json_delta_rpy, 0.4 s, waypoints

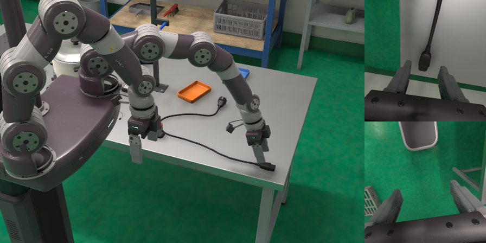R 286 24 1130, 0 0 -100, 0 100 0, 94. L 556 424 863, 32 0 -95, -2 100 0, 54. Base. Camera 768 -925 2028, -29 74 -61, 93 36 0

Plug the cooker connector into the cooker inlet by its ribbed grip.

{"right": {"position": {"x": -1.1, "y": -0.6, "z": 0.3}}, "left": {"position": {"x": 9.7, "y": -0.4, "z": -7.7}, "rotation": {"roll": 0.0, "pitch": -0.9, "yaw": 0.0}, "grip": 0.54}, "base": {"forward": 0.8, "left": -0.1, "turn_left": 0.0}}
